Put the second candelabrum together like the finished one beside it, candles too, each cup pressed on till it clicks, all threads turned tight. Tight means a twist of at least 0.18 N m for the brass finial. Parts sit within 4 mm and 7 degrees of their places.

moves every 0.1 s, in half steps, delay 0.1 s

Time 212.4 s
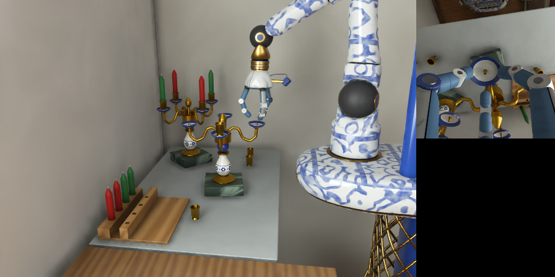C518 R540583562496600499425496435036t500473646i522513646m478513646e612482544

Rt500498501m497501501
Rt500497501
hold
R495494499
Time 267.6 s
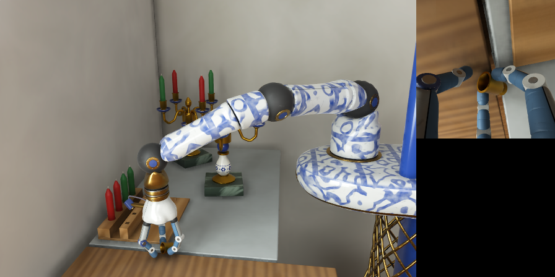C518 R467644466504600503580495560031t500470647i519507644m481506645e539554480

R507462505507466500500
R513470506512444500500
R516478507515428498500e520482475
R517484509518422494500
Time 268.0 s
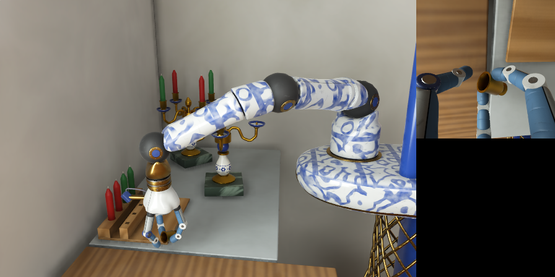C518 R469637467502599512553489584031t500470647i519507644m481506645e543548477

R517486509520420491500
R517488509521420488500
R516490512522420487500
R518492511522420482500
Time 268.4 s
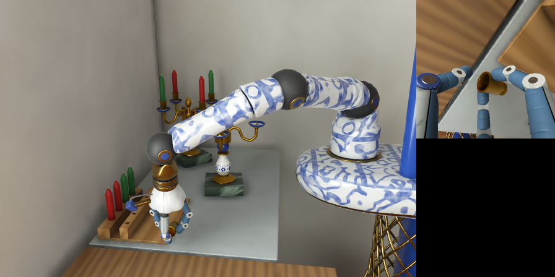C518 R472635470499596526497473596031t500470647i519507644m481506645e547546473

R518492511523420480500
R518492511522422478500
R518494511523424475500
R518494511525426471500
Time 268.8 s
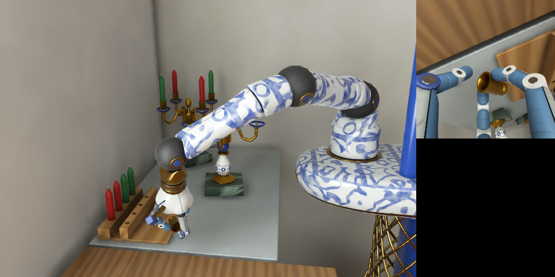C518 R475633472495592540442465574031t500470647i519507644m481506645e550543470

R518496511526426469500
R518496511526428466500
R519496512527428463500
R519498512526430462500
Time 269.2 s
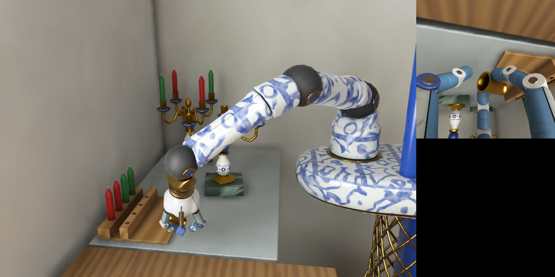C518 R479632475492584553407474527031t500470647i519507644m481506645e552543468

R519498512527432459500
R519498512529434458500
R519498512531436454500
R520498511532438451500e511510487
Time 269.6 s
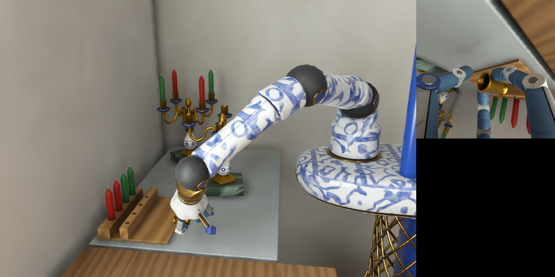C518 R483632478488575565403505477031t500470647i519507644m481506645e555543466

R519500512531442450500e513514486
R519500512530444448500e507512489
R519502512531444445500
R519502512532446444500
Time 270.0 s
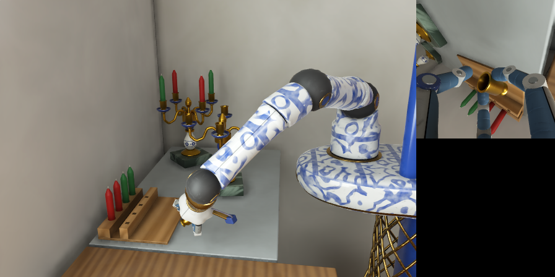C518 R486632480485565575429546446031t500470647i519507644m481507645e556545463

R519502512533450441500
R519504512534452439500
R517504513534454439500
R519506512534458439500
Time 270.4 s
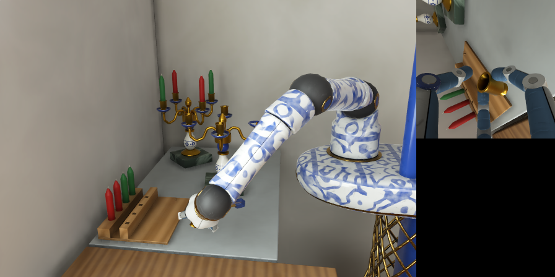C518 R490632483483552584478580445031t500470647i519507644m481507645e557548462

R521508513532462440500
R520514514527472452500
R517516513518482467500
R510512508509492483500
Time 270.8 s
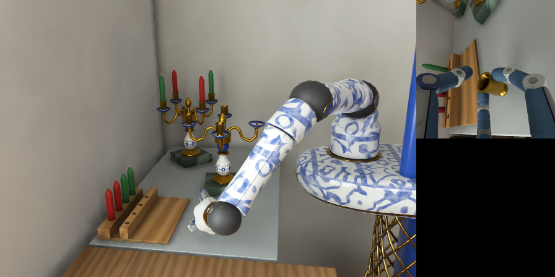C518 R494634486481542589519590461031t500470647i519507644m481507645e556552461

R505504504
R501500502500500500500
R500498500500500500500
hold
R500500500
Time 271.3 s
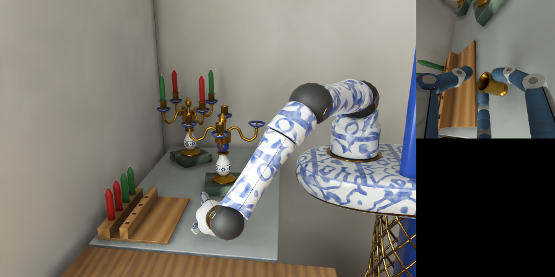C518 R494635486481541589521590463031t500470647i519508644m481507645e556553461

R502508499
R502516499500498500500
R502518499
R500518500
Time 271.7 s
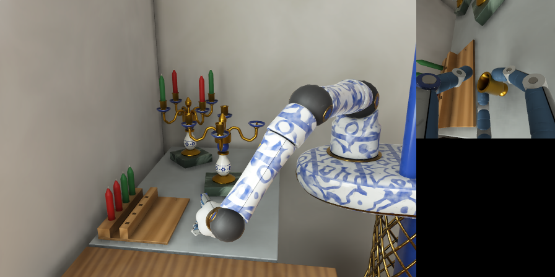C518 R494637486481541589522590463031t500470647i519508644m481507645e556555461

R500518500
R500520500500498500500
R502520499
R502518499
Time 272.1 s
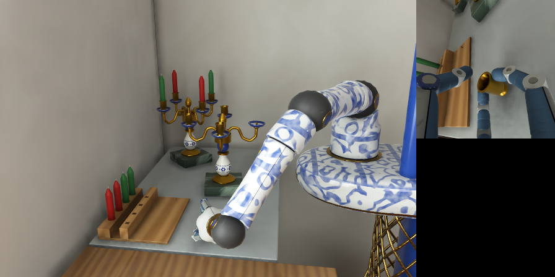C518 R495641486480541589522590463031t500470647i519508644m481507645e556558461

R500510500498498501500
hold
hold
Ri486499495m514499495
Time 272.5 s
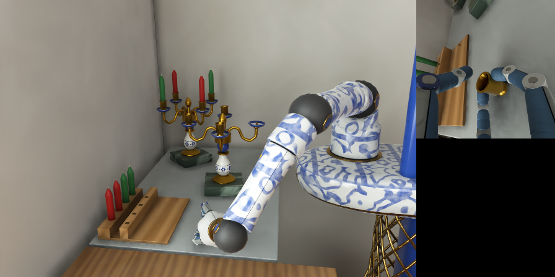C518 R495643486479541589522590463030t500470647i519506644m481506644e556559461

Ri495500499m505500499
Rt500499500i500501500m500501500
Rt500498500i501502500m499501500
Rt500497500i501502500m499502500
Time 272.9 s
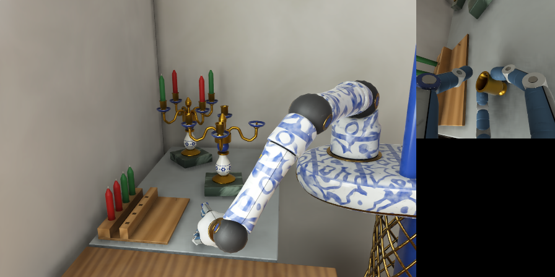C518 R495643486479541589522590463032t500470647i520506644m479505645e556559461

Rt500497500i501502500m498502500
Rt500495500i506505501m494506501
Rt500495500i509508502m491509501
Rt500498500i508508502m492509501
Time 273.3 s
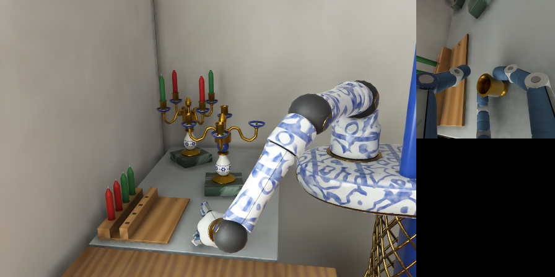C518 R495643486479541589522590463042t500465647i524510645m476509645e556559461

Ri505506501m495506501
hold
Rm499502501
Ri501501500
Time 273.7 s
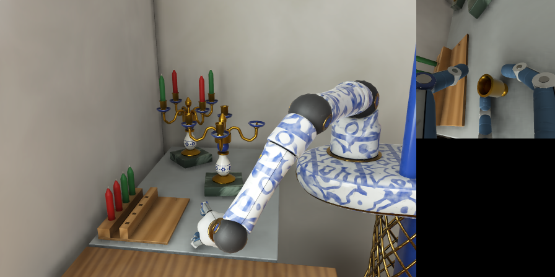C518 R495643486479541589522590463055t500464647i531517646m469518647e556559461

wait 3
R502498496
R506488475
R511474452
R512458445
R511446452
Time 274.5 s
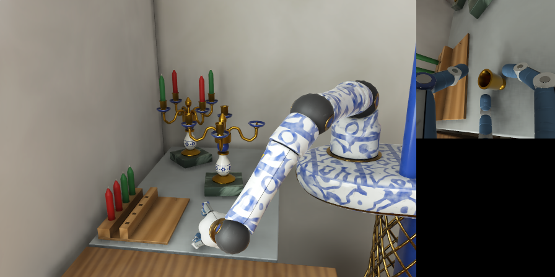C518 R496640480479542589522590463055t500464647i531517646m469518647e558558459

R509438464
R506440478
R503462489
R501486497
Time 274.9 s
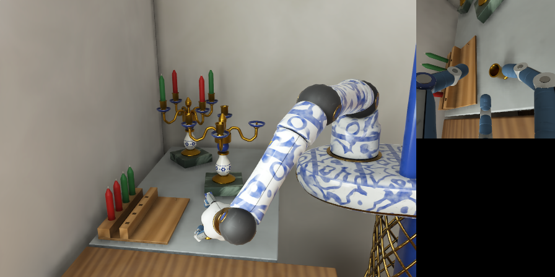C518 R498628473479542588522590463055t500464647i531517646m469518647e561551458

hold
hold
Rt500505500i496498501m505497500
R500498500
Rt500505500i496498500m505497500
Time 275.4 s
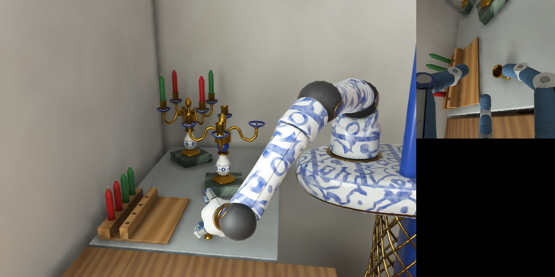C518 R498627473479541589522590463051t500466647i529517647m471517647e561551458

Rt500503499i496498499m504498499
Rt500512496i485492494m515491494
Rt500504499i495497499m505497498
Rt500510497i487493495m513493495
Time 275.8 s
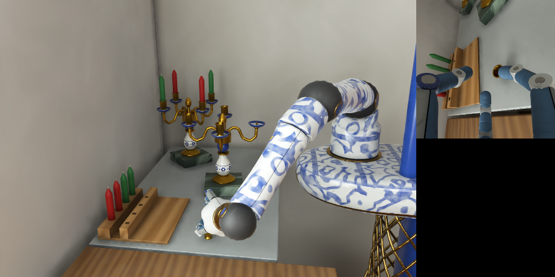C518 R498627473479541589522590463030t500475644i520512644m481511644e561551458

Rt500495502i507504503m492505503
Rt500494502i507504503m492505503
hold
hold
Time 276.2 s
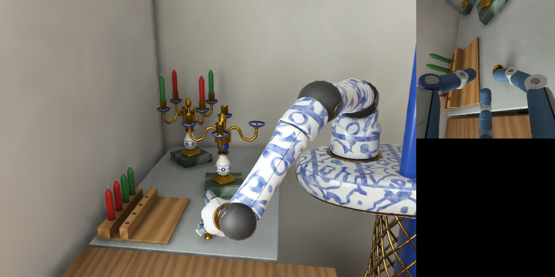C518 R498627473479541589522590463037t500472646i523513646m477513646e561551458

R499500503499502498500
R500506512490508499500
R499514526471518498500
R501518534451532499500
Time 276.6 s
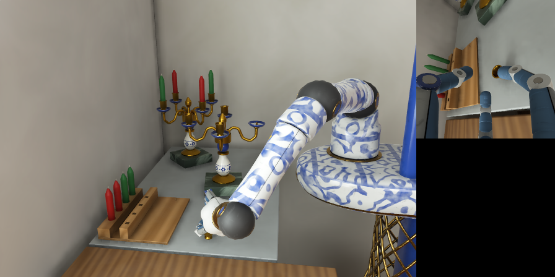C518 R498628474483546587521588458041t500471646i525514647m475514646e558548461

R504516535432544503500
R507504524422556509500
R508486509416564514500
R501464497417568521500e487382621
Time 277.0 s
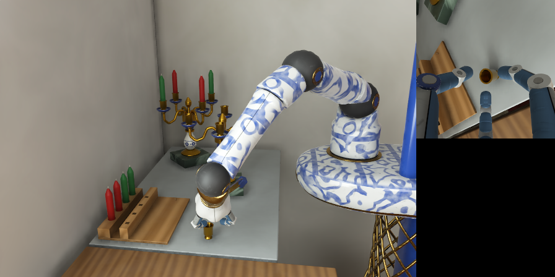C518 R499632479504582557497557418041t500471646i525514647m475515646e551526479

R493446492426568524500e503392621
R487440494439562522500
R485446497453550518500
R488462500470532513500
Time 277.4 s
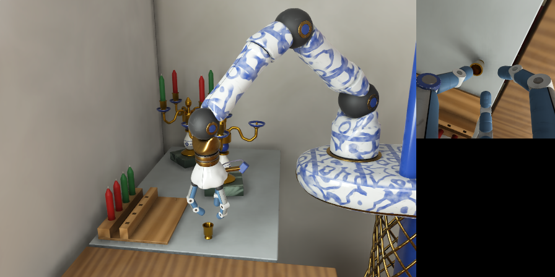C518 R498622477504599509451510413041t500471646i525514647m475515646e554507499

R496480500487514505500
R498494501
hold
R500500500500500500500
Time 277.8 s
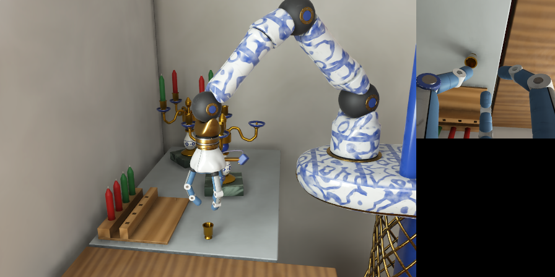C518 R497619477500600500443500418041t500471646i525514647m475515646e555505502

hold
R500502507
R496506521
R493528532
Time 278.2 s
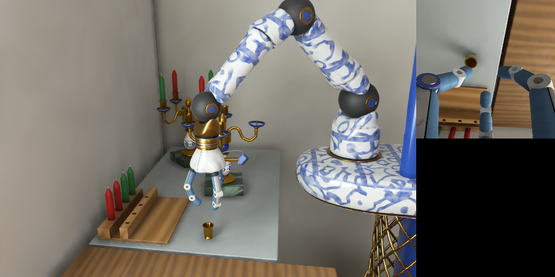C518 R497619478500600500442500418041t500471646i525514647m475515646e555505503

R491556540
R492568537
R495558526
R498536513
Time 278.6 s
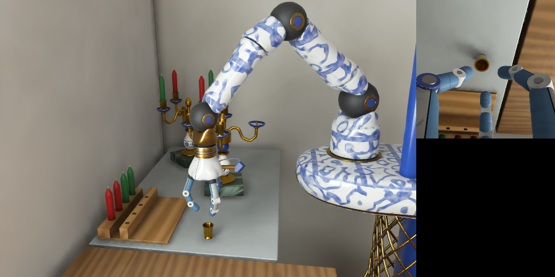C518 R495630485500600500443500418041t500471646i525514647m475515646e549510505

R499514505
hold
hold
R505526497
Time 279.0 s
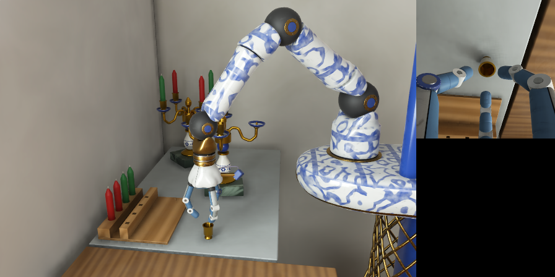C518 R495633486500600500443500418041t500471646i525514647m475515646e548511505

R510552494
R507556496
R504542500501502502500
R501522502
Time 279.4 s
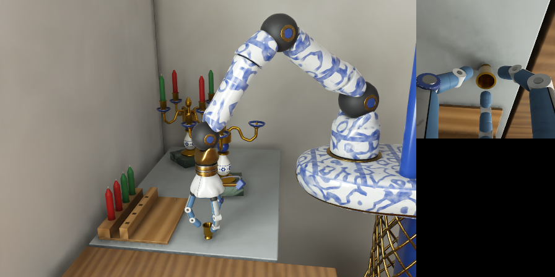C518 R496642485500600500443500418041t500471646i525514647m475515646e544517503

hold
hold
hold
Rt500505500i495497500m504498500
hold
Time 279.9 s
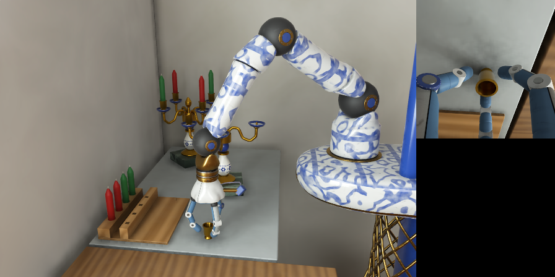C518 R496644486500600500442500419041t500471646i525514647m475514646e544517502

Ri495497500m504497500
Rt500505500i495497500m504497500
Ri495497500m504497500
Rt500504500i495497500m504498500
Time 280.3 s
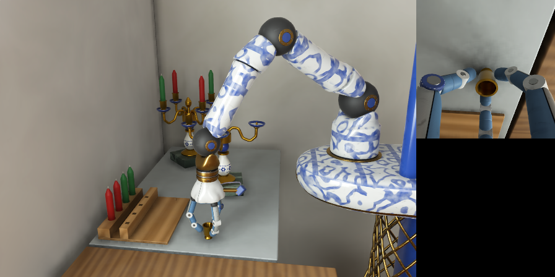C518 R496644486500600500442500419029t500478646i519511647m480511647e544517502

Rt500505500i499500499m500501500
Rm500501500
Rt500501500i496498499m503499499
Rt500509495i482489491m517490491
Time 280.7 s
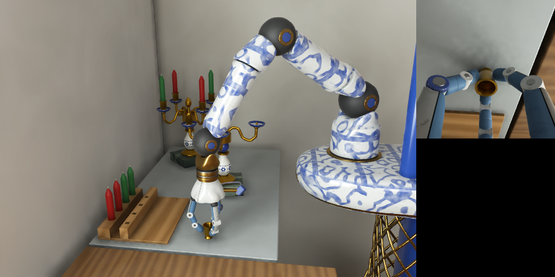C518 R496644486500600500442500419026t500482647i518511647m480512647e544517502

Rt500520489i470482481m529482481
Rt500527482i464480471m536480472
R503486501t500527483m535481474
R508466502i465482472m534481474
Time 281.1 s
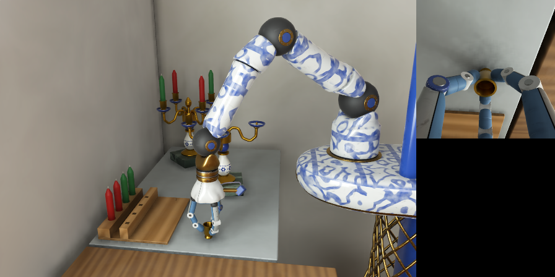C518 R496644486500600500442500419020t500483645i516508646m483510646e544517502

R524442514i465481472
R546422531
R563410544500502500500
R569406555500504500500
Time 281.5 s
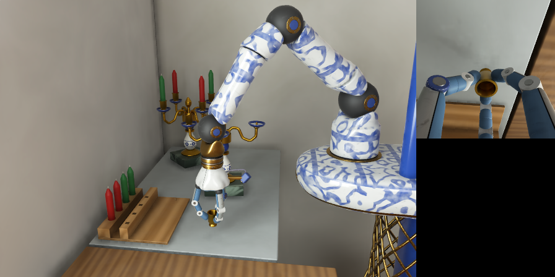C518 R503631490499600500442500419020t500483645i516508646m483510646e555503508

R570408564500504500500
R566410570500504500500
R564412574502504499500
R561414578502504499500
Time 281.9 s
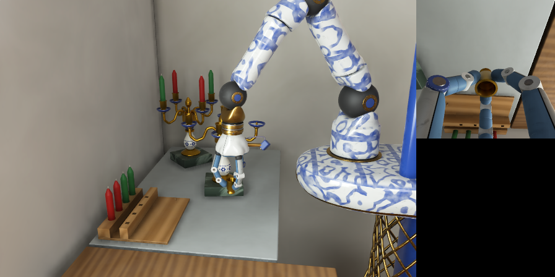C518 R517612503498600500439498420020t500483645i516508646m483510646e575488518

R557416582502504499500
R556418588501504502500
R552420593501504502500
R548422595502504499500
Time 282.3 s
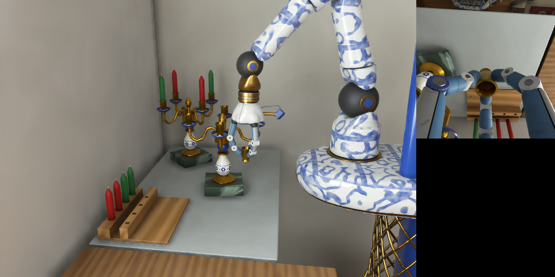C518 R529595520496600500437497422020t500483645i516508646m483510646e598482525

R542426600502504499500
R536432606502504499500
R531440612502504499500t500525485i464482472
R524452616502504499500
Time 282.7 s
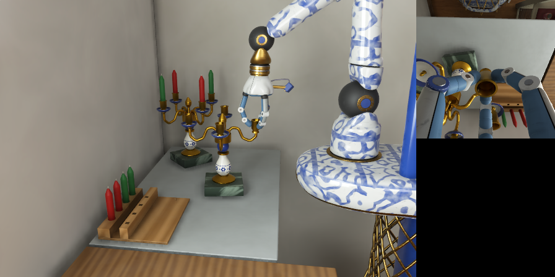C518 R537580541495600500435497424020t500483645i516508646m483510646e613481528

R516470607
R507490584503502501500
R501502553
R501504525
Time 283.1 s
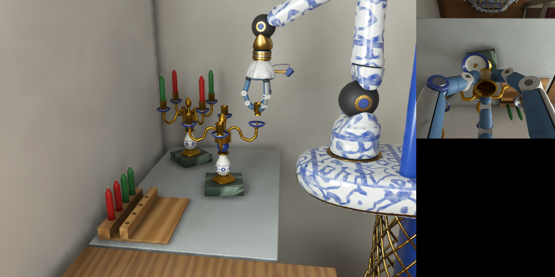C518 R540575560495600500434497425020t500483645i515509646m482510646e611481529

hold
hold
hold
R499510503497500499500
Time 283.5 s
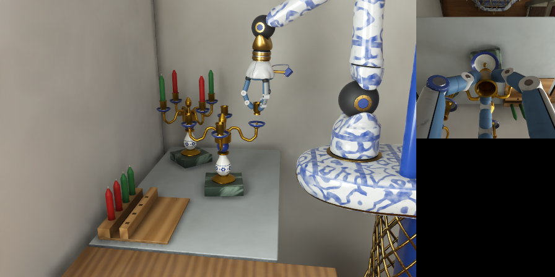C518 R540576562495600501434498425020t500483645i515509646m483510646e611481529

R501522506495500499500
R501524506
R501520502
R500514500
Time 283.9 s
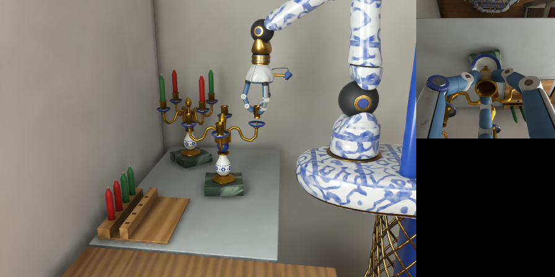C518 R541580563496600498434496425020t500483645i515509646m482510646e608481530

R500510500
hold
hold
hold
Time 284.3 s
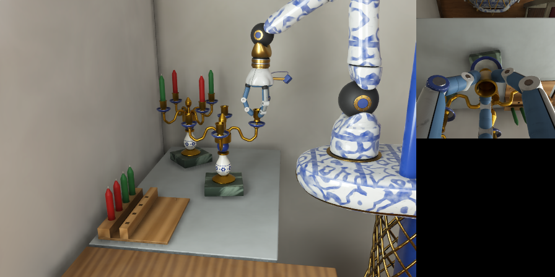C518 R541582562496600499434496425020t500483645i515509646m483510646e607481530

R499500498
R499502498
R499506498
R500508500
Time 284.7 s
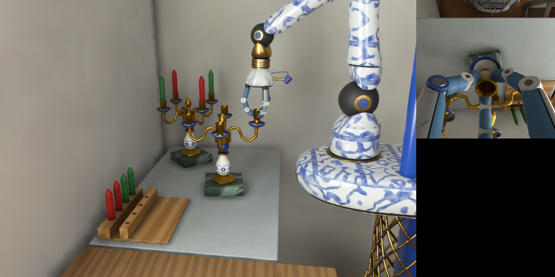C518 R540582562496600499434496425020t500483645i515509646m483510646e607481530

R500508500
R500506500
R500504500
hold
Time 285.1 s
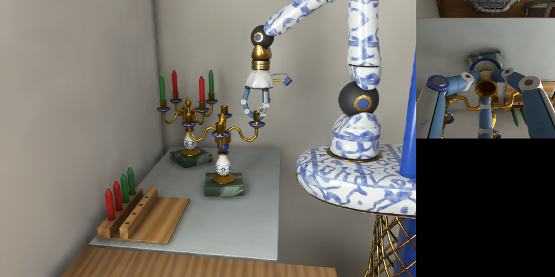C518 R540583562496600499434496425020t500483645i515509646m483510646e606481530

hold
hold
hold
hold
